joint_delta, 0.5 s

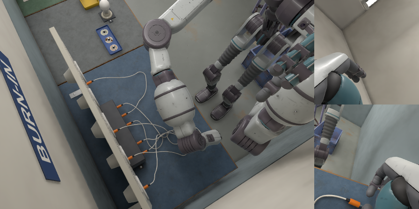R joints 102 1 -104 74 123 -72 -93, 554 247 845, -1 1 -100, -92 40 1, 7, tips 24 39 133, 26 78 135, 9 54 93. L joints 93 15 5 128 18 -87 6, 641 270 1645, 96 -6 -27, -27 2 -96, 119, tips 21 14 152, 30 -130 154, 6 -130 154. Torso joints 481. Base. Camera 912 285 2021, -23 -27 -94, -79 62 2

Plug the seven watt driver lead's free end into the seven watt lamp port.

R486536477545482556530500t500500500i500500499m500500500 L503501501499501499500500t500500500i500500500m500500500 T499 B500500500
